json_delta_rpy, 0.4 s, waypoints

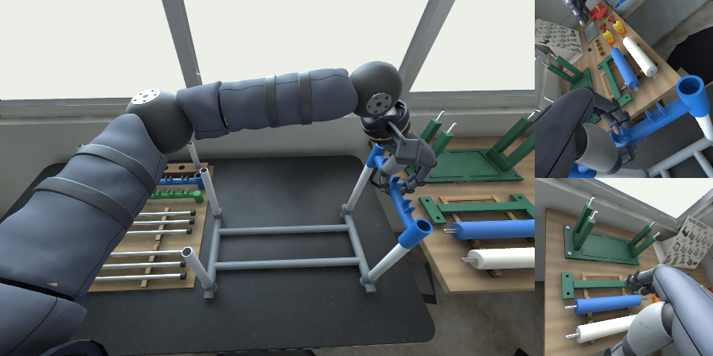R 381 -440 343, 0 0 -100, 88 -48 0, 96, tips 15 -12 123, 21 106 124, 4 106 125, -13 107 122, -28 104 102. L 432 -216 267, -2 -1 -100, -11 99 -1, 14, tips 14 -32 124, 24 -61 125, 6 -62 125, -10 -43 56, -22 -42 51. Base. Head 6 49. Camera 129 7 615, 66 6 -75, 10 -100 0

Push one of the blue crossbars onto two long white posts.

{"right": {"position": {"x": -0.5, "y": 0.1, "z": 0.1}}, "left": {"position": {"x": -1.0, "y": 0.7, "z": 4.8}, "grip": 0.01, "thumb": {"thumb_x": 0.9, "thumb_y": -12.0, "thumb_z": -3.7}, "index": {"index_x": -0.9, "index_y": 6.1, "index_z": -1.9}, "middle": {"middle_x": 0.1, "middle_y": 5.8, "middle_z": -2.8}, "ring": {"ring_x": -0.1, "ring_y": -0.2, "ring_z": -0.3}, "little": {"little_x": 0.4, "little_y": 0.0, "little_z": 0.0}}, "head": {"pan": 0.1, "tilt": 0.0}}
